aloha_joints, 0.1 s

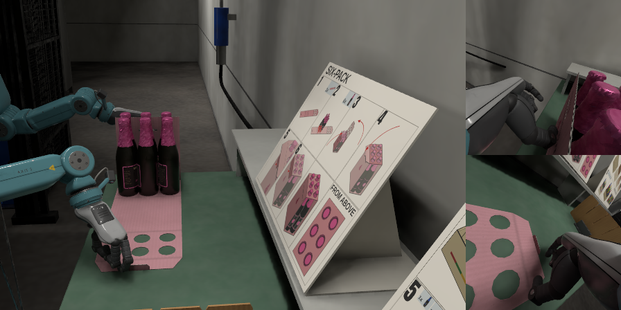R joints 33 36 -43 95 11 -89 87, 498 -311 10, -5 6 -100, 63 -77 -8, 29, tips 16 16 107, 16 77 107, 6 43 74. L joints 10 15 -10 113 1 -53 81, 554 202 129, 55 -57 -61, -72 -70 0, 39, tips 14 -11 118, 15 -87 121, 6 -43 74. Torso joints 310. Base. Camera 637 -1150 540, 12 94 -33, 99 -13 2
[0.168, 0.256, -0.173, 1.971, 0.024, -0.927, 1.412, 0.41, 0.014, -0.011, 0.118, 0.015, -0.087, 0.121, 0.006, -0.043, 0.074, 0.580, 0.635, -0.755, 1.652, 0.197, -1.556, 1.523, 0.31, 0.016, 0.016, 0.107, 0.016, 0.077, 0.107, 0.006, 0.043, 0.074, 0.310, 0.000, 0.000, 0.000]

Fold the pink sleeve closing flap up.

[0.168, 0.255, -0.173, 1.971, 0.021, -0.928, 1.412, 0.42, 0.015, -0.011, 0.118, 0.016, -0.087, 0.121, 0.007, -0.043, 0.075, 0.551, 0.638, -0.759, 1.664, 0.183, -1.546, 1.541, 0.31, 0.016, 0.016, 0.107, 0.016, 0.078, 0.107, 0.006, 0.044, 0.074, 0.310, 0.000, 0.000, 0.000]
